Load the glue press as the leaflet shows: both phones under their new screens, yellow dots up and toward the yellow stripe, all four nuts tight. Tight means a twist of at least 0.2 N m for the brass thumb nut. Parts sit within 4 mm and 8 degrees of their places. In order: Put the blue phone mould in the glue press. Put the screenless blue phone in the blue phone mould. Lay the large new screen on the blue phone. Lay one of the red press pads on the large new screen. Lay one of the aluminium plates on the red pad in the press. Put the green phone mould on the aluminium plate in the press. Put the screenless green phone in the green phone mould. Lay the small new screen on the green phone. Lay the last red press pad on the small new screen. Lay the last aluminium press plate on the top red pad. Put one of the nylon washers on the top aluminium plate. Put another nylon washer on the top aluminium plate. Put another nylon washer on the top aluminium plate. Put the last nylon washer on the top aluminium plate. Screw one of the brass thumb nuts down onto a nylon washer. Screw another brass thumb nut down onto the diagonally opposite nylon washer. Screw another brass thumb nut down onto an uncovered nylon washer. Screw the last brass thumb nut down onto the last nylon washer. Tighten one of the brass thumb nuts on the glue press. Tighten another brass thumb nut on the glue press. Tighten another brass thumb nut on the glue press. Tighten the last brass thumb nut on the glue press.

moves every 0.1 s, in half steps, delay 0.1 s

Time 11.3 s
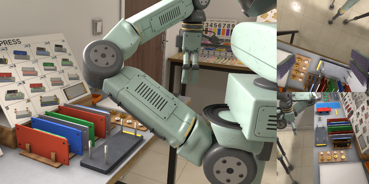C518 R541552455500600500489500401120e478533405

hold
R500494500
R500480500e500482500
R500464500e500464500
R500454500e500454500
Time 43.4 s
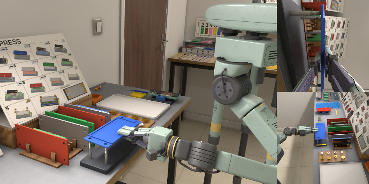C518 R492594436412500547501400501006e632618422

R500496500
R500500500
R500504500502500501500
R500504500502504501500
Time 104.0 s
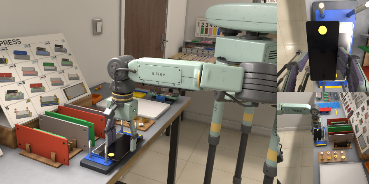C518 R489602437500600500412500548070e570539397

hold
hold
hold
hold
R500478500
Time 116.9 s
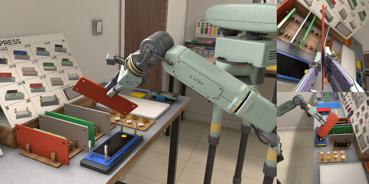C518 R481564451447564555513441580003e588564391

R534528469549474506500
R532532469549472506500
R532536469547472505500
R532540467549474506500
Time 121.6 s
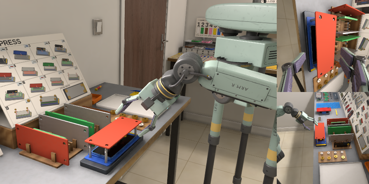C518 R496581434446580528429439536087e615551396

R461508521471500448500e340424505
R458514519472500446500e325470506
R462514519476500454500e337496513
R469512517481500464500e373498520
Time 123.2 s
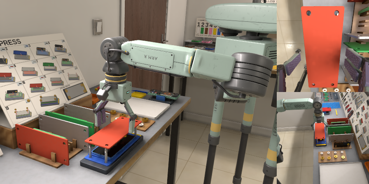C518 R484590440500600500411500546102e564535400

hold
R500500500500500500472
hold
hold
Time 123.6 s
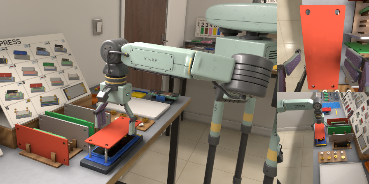C518 R484591440500600500411500546102e565535399

hold
hold
hold
hold
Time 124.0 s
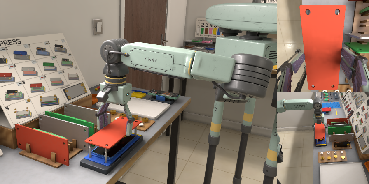C518 R484591440500600500411500546086e564536399

hold
hold
hold
R499496502
R499494504
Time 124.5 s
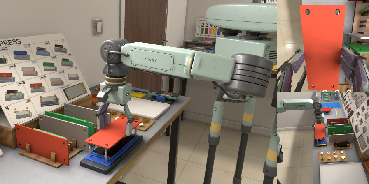C518 R484591440500600500411500546085e564536399

R496494505
R496496505
hold
hold
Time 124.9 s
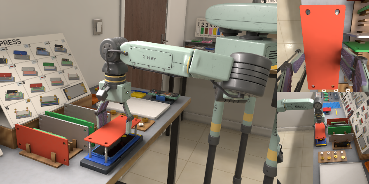C518 R483590441500600500411500546085e564535400

R500498500
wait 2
R500502500
R500504500
R500508500
R500510500
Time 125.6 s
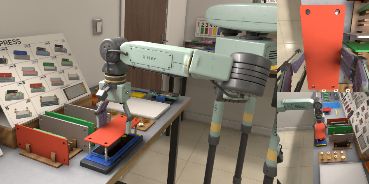C518 R483590441500600500411500546085e564535400

R500512500
R500512500
R500510500
R500510500
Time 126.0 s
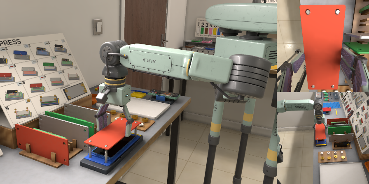C518 R483592441500600500411500546085e563536399

R500512500
R500512500
R500510500
R500510500
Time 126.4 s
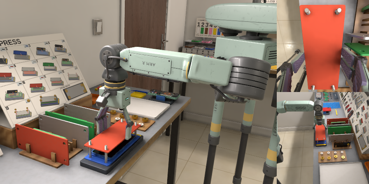C518 R483595441500600500411500546085e563537399

R500512500
R500512500
R500512500
R500510500
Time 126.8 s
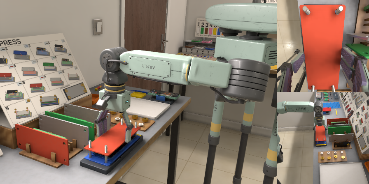C518 R483597441500600500411500546085e563538399

R500512500
R499512502
R499510502
R500510500
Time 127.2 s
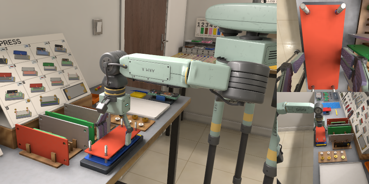C518 R483600441500600500411500546085e563539398

R501510498
R501510498
R500506500
hold
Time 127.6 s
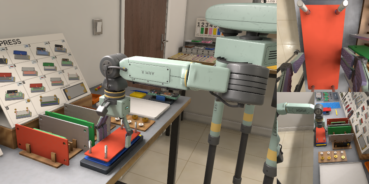C518 R483602441500600500411500546085e563540398

hold
R500500500
R500500500500500500514
R500500500500500500505
hold
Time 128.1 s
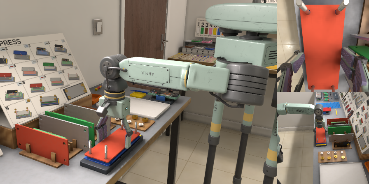C518 R483603441500600500411500546086e563540398

hold
R500498500
R500486500
R500472500
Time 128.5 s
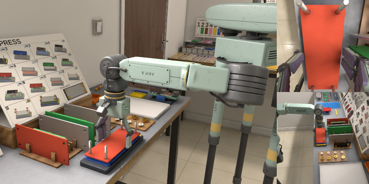C518 R483602441500600500411500546090e563540398

R500464500
R500466500
R500480500
hold
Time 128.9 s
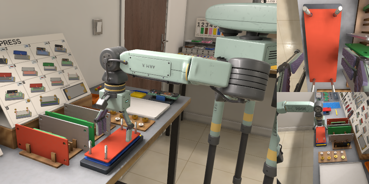C518 R483597441500600500411500546090e563537399

hold
R497476501500504500460
R494450506500512500460
R478432526500538500460e470486515
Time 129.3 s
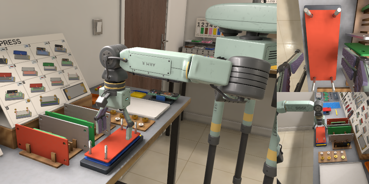C518 R483594441500600500412500547090e563536399

R462434549500566500460e439496524
R447458569500588500460
R436480584500602500460
R432494589500606500460
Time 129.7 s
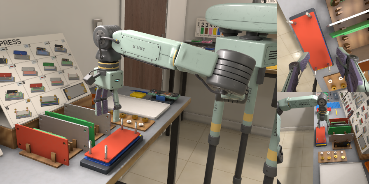C518 R476581450500600501439500579061e553535404

R433498587499604502466
R434500588499600502500
R436502584499594502500
R448504565499570502500
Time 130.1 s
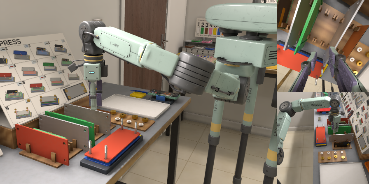C518 R462580469500600500510500599024e532538415

R464506545499546502500
R482506521
R494502506502506501500
hold
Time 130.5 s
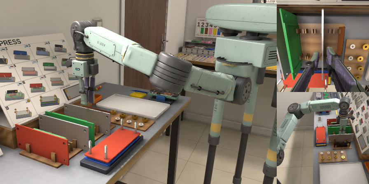C518 R454581479501600500545500589018e522540424

hold
R500508500
R500518500
R500532500
